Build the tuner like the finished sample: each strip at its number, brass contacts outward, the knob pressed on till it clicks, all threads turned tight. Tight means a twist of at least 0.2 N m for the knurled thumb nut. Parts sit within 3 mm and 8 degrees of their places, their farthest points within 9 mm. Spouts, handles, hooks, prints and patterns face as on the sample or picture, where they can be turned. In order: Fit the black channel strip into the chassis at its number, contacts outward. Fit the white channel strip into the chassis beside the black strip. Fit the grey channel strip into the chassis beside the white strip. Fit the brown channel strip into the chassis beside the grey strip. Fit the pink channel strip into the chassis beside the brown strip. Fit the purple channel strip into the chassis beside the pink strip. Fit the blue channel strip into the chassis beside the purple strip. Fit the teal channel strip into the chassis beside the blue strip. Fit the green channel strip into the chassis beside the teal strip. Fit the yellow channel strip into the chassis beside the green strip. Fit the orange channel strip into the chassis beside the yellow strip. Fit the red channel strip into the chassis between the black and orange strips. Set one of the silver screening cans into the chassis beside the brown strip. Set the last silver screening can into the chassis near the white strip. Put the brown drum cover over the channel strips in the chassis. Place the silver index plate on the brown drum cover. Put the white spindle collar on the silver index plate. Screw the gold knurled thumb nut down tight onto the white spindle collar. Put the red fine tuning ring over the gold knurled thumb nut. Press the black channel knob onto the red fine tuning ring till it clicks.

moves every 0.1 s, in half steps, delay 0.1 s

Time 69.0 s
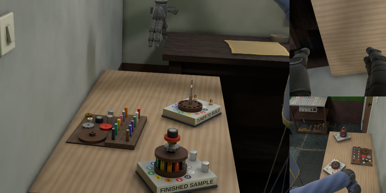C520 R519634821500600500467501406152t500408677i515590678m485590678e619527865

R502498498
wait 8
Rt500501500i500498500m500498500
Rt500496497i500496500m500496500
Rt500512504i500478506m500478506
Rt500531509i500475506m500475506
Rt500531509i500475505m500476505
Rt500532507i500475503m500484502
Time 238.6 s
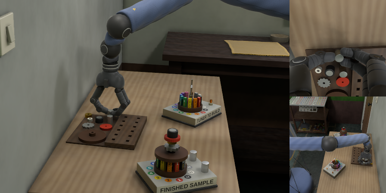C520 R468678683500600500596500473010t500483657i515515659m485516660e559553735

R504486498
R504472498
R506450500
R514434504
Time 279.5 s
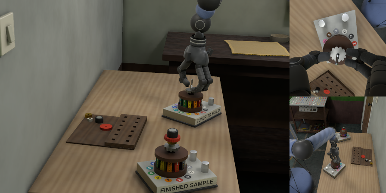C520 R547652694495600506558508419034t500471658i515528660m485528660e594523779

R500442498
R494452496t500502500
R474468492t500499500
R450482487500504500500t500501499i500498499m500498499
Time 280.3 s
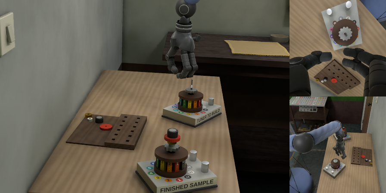C520 R531639690497600506550507414025t500474658i515522660m485522660e591517771

R388528471498538502500e441540439
R390530471498538502500e441544437
R390534471496538502500e441550435
R392536471496538502500e443554433
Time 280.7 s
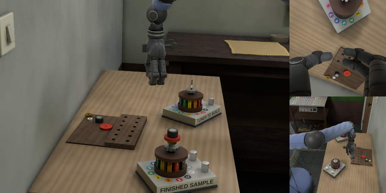C520 R506646685500600505525505403025t500475659i515523660m485523660e578525756

R392538471498538502500e445558427
R392538471498538504500e445564421
R392540471498538504500e449568417
R392542473498536504500e451574409
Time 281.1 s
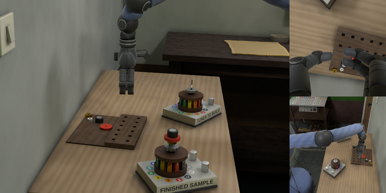C520 R482654679501600503496503400025t500475659i515523660m485523660e566536740

R398548473498534504500e455578403
R408552475498528504500
R430550481498518504500
R454546487500508504500
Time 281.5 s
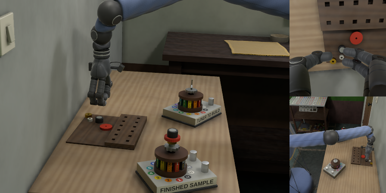C520 R459665674502600501472501404025t500475659i515523660m485523660e556552719

R478536494
R494524496
R500510500
R502502498
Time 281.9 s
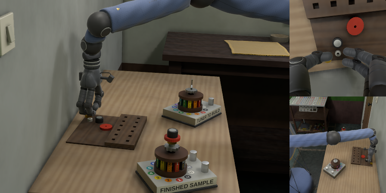C520 R452673672501600501468501405025t500476659i515523660m485523660e553560711

hold
hold
R502506498
R502516498
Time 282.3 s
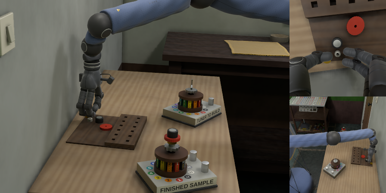C520 R452674672500600501468501405025t500476659i515523660m485523660e553561711

R504524498
R504524498
R504520498
R502512500
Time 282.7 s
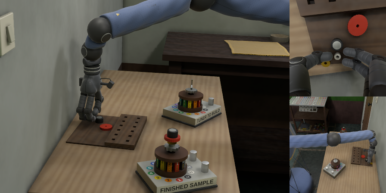C520 R452679672500600501468501405025t500476659i515523660m485523660e553564711

R502504500
hold
hold
Rt500504500i500495500m500495500
Rt500505500
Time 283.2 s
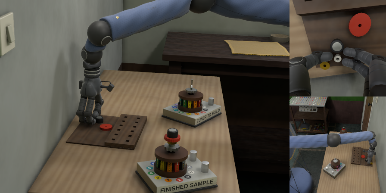C520 R452681672500600501468501405025t500476659i515523660m485523660e553565712

Rt500505500i500494500m500494500
Rt500504500i500494500m500494500
Rt500503500i500494500m500494500
Rt500498500i500494500m500499500
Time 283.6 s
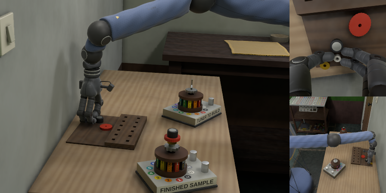C520 R452681672500600501468501405015t500480659i515517661m485517661e553565712

Ri500494499m500500499
Ri500494499
Rt500502499i500499499m500498499
Rt500504498i500500499m500496499
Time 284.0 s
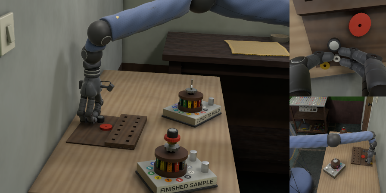C520 R452681672500600501468501405011t500479659i515510660m485516660e553565712

Rt500506497i500499498m500495498
Rt500506498m500495498
Ri500498499m500494497
hold
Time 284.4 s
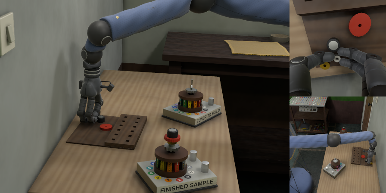C520 R452681672500600501468501405008t500481658i515508658m485515660e553565712

hold
hold
R504486498
R506472498
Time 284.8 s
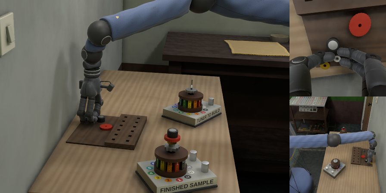C520 R452681672500600501468501405007t500482659i515507658m485515661e553565712

R514452502
R530442506e508462524
R558436511e519444560
R584436517500498500500e527440588
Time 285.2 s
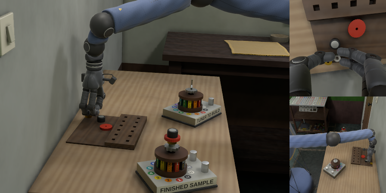C520 R455672673500600501468501405007t500482659i515507658m485515661e554558716

R602438523500496498500e535444600
R612442525500494498500e539450600
R614444525500494498500e543456597
R616446525498494496500e545462589
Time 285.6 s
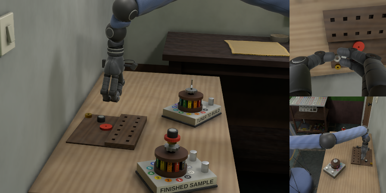C520 R476660677498600501471501404007t500482659i515507658m485515661e563543739

R616450525498494496500e547466583
R618450525500494496500e549468579
R618450525500494496500e549472573
R616454525500496496500e551476571
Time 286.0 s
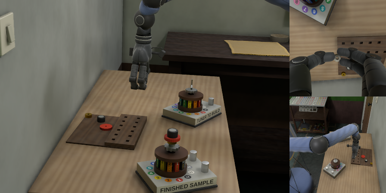C520 R501648683498600500475500403007t500482659i515507658m485515661e575534759

R618456525500496496500e553478569
R618458525500494496500e553482565
R618466525500494496500e553486563
R612474525500496496500i500499500m500492497e551488555
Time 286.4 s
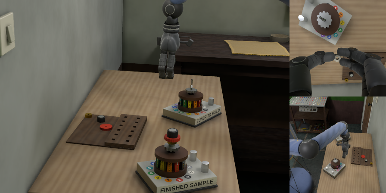C520 R526639688498600500479500402007t500482659i515507658m485515661e588528775

R596490519e548474539
R574504513500498496500e536476524
R544514507e516496514
R520518502
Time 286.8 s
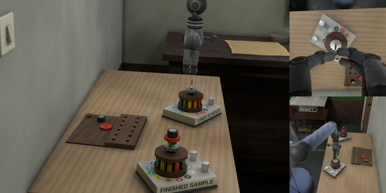C520 R547637693499600500481500402007t500482659i515506658m485515661e599523784

R506512500
hold
hold
R504496498
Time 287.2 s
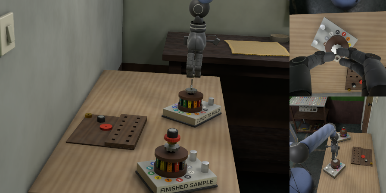C520 R549640693500600500481500402007t500482659i515506658m485515661e599524785

hold
R502500498500500496500
R500504498500500492500
R500508498500500490500
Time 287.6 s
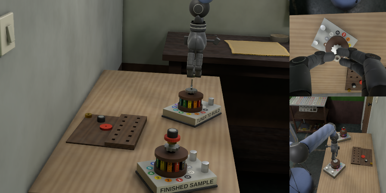C520 R549640693502600500481500402007t500482659i515506658m485515661e599524785

R502510498500500492500
R502514498500500496500
R502518498
R502524498
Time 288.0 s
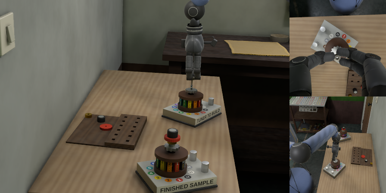C520 R549642693507600499481501402007t500482659i515506658m485515661e597526784

R502528498
R502530498e492516502
R502526498
R502518498
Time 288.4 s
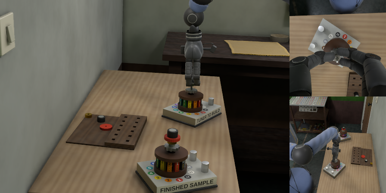C520 R549649693507600499481501402007t500482659i515506658m485515661e595529784

R504512498
R504504498
R502500498
hold
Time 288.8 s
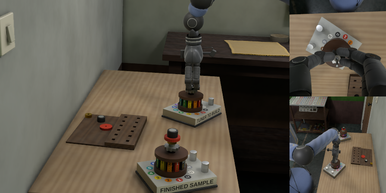C520 R549652693507600499481501402007t500482659i515506658m485515661e594531784

hold
Rt500502499m500496498
Rt500501500m500499500
Rt500498500i500502500m500502500
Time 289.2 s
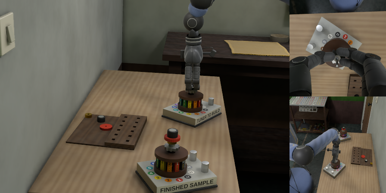C520 R549652693507600499481501402007t500482659i515506658m485515661e594531784

Rt500497500i500503500m500503500
Rt500495500i500505500m500504500
Rt500494500i500512501m500506500
Rt500498499m500505499
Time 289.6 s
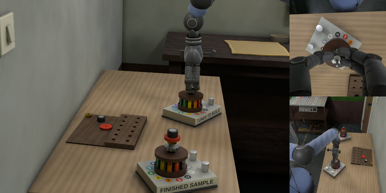C520 R549652693507600499481501402012t500479659i515509658m485518661e594531784

Ri500509502m500503499
Rt500501500
Ri500503501
hold
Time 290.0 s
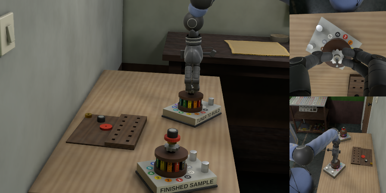C520 R549652693507600499481501402022t500477658i515520660m485522660e594531784

hold
Rm500499500
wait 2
R502486498t500497500i500504500m500504500
R502472498
R504454498
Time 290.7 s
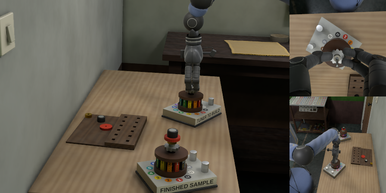C520 R549651693507600499481501402023t500476659i515522660m485522660e594531784

R502444498e518474504
R496446496e514470496
R486460494e510462484
R462474492e500460470
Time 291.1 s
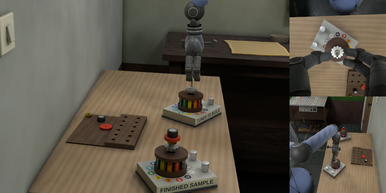C520 R549641693507600499481500402029t500474659i515525660m485525660e597525784

R436486491e486474462
R414500489500498502500e467498456
R396512487500496506500e455514453
R388520485502496508500e451518447
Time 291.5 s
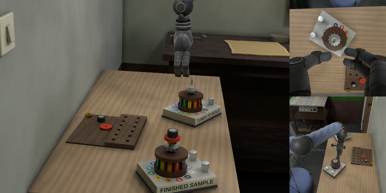C520 R536638692507600499482501402029t500474659i515525660m485525660e594519775

R388524485502496508500e449520443
R390528485502496508500e447534447
R390528485500496510500e447544451
R390532485500494510500
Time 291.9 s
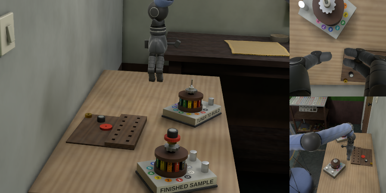C520 R510644689504600500485501401029t500474659i515525660m485525660e583523763

R388532487502494510500
R388534485502496510500e449540429
R388536483500496510500e451542427
R388538485500496510500e453548425
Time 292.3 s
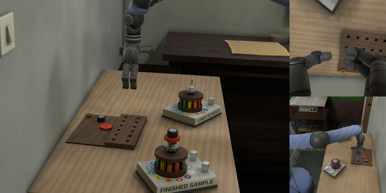C520 R485652687499600501489501401029t500474659i515525660m485525660e572531749

R388542487502496510500e453560421
R394544487502496508500e453576423
R402548487502496508500e455588425
R424550491e465588440
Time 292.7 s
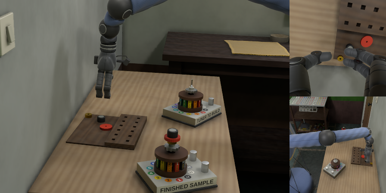C520 R461661685495600501492501400029t500474659i515525660m485525660e561543732

R452548493500498506500e473574456
R476538496
R492526498
R500512496
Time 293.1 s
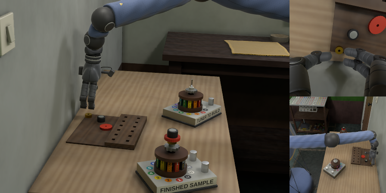C520 R448671684493600501494501400029t500474659i515525660m485525660e556556722

hold
hold
hold
R502508500
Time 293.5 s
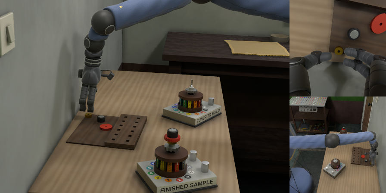C520 R448673683492600501494501400029t500474659i515525660m485525660e555558722

R502518500
R504526498
R502526498
R502520498
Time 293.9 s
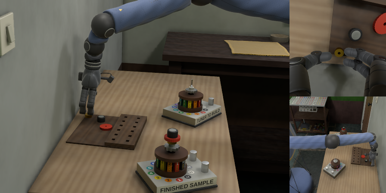C520 R448677683492600501494501400029t500474659i515525660m485525660e555560722

R502512498
hold
hold
hold
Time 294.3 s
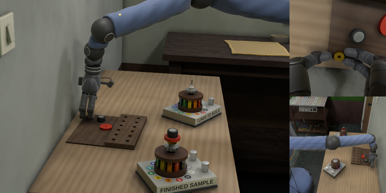C520 R448681683492600501494501400029t500474659i515525660m485525660e555562722

Rt500506500i500496501m500495500
Rt500507500
Ri500495500m500495500
Rt500503500i500495500m500495500
Rt500497500i500495500m500499500
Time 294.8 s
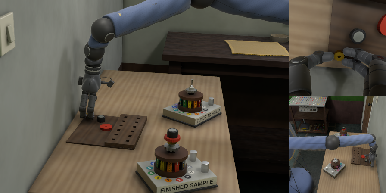C520 R448681683492600501494501400021t500479659i515522660m485522660e555562722

Ri500495500
Rt500500499i500499499m500498499
Rt500505497i500499498m500496498
hold
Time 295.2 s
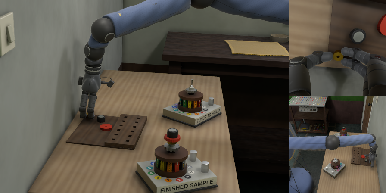C520 R448681683492600501494501400019t500477659i515517661m485520661e555562722

Rt500504498
Ri500498499
Rt500503499m500496498
hold
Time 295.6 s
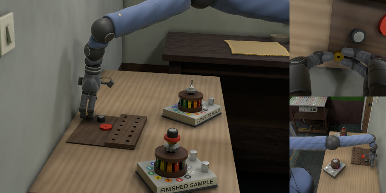C520 R448681683492600501494501400017t500479658i515518660m485519660e555562722

Rt500505499i500496499m500495498
R502486498
R506470498t500505498
R516452500500496500500t500505498i500496498m500494498
R528442502500486500500i500495498m500493497
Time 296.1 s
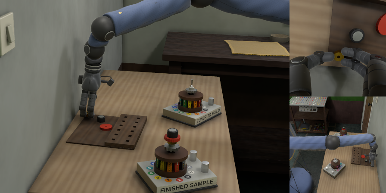C520 R448678683492600501494501400016t500480658i515518660m485519660e555561723

R548440505500462500500
R566444507500436498500t500506498e529432552
R570454509500418498500i500495497e531432548
R566462507500410498500t500506497m500492496e530440540
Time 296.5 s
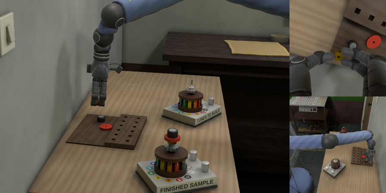C520 R458667684491600499522501402016t500480658i515518660m485519660e560547734

R564468505500406498500i500494497
R564468507500406498500
R564468507500406498500
R566468507500406498500e530442512
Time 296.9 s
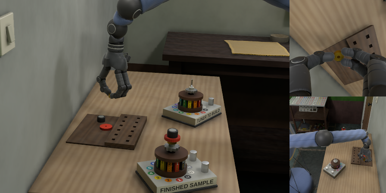C520 R470660686494600495574501432016t500480658i515518660m485519660e568533742

R566468505500404498500e530440502
R564468505500406500500e528444496
R564470505500406498500e528444492
R564470505500406498500e528444484
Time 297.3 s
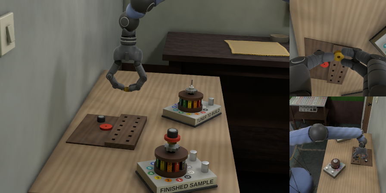C520 R486653687500600493600501507016t500480658i515518660m485519660e576519745

R566470503500404498500e530442480
R566470505500404498500e530448482
R566470505500406498500e526460492
R566472505500406498500e524470500
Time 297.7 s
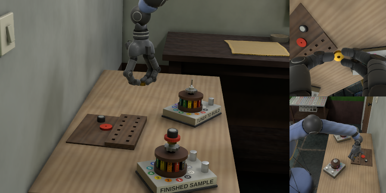C520 R500647689505600495570500571016t500480658i515518660m485519660e584505742

R566474505500406498500e524470504
R566474505502406500500e526470504
R566474505502406500500e528470502
R568474505502406498500e530470502
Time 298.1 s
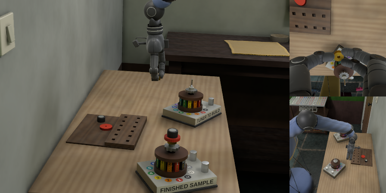C520 R514642690507600500506499600016t500480658i515518660m485519660e591497743

R566476505500408498500e530470504
R566478503500410498500e528480520
R574482505500412498500e521506554
R582484507502418498500e515532586
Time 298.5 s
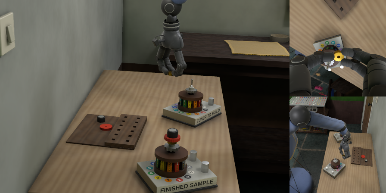C520 R528637692506600506440499580016t500480658i515518660m485519660e599489745

R578494509502442498500e505548590
R568504507500470498500e497554578
R546512501500488498500e489550554
R522516498t500505498e484540528
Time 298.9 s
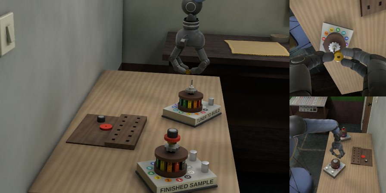C520 R545636694503600508412499547016t500480658i515518660m485519660e603497763

R508512498e488524512
Re492512506
hold
hold
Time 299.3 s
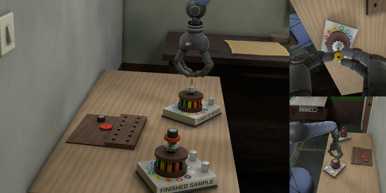C520 R548639694503600508411499545016t500480658i515518660m485519660e601502767

R502500498502500502500e494514506
R502504496502500506500e492522512
R502506496502500508500e492524516
R502506498502498508500e490524516
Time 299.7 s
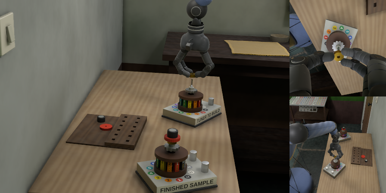C520 R548640694502600509411497545016t500480658i515518660m485519660e600504768

R502510498502498506500
R502514498
R502518498
R502522498
